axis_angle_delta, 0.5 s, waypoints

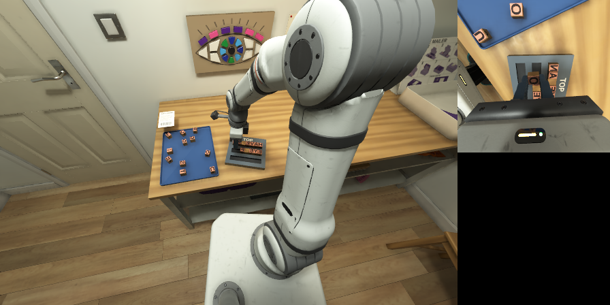R 446 136 81, 0 0 -100, 100 -6 0, 23. Camera -3 153 620, 59 2 -80, 3 -100 0

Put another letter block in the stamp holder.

position: 0.6 -1.1 -1.3; rotation: 0.00 -0.12 -0.99 4.0; gripper: 0.0
